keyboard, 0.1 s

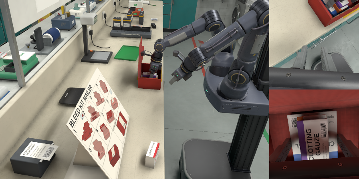R 118 723 1402, -21 98 3, 11 0 99, 98. L 221 606 1152, -34 81 49, 69 -14 71, 29. Base. Camera 744, 1 50 87, 100 -3 0

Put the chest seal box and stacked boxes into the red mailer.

R> x2
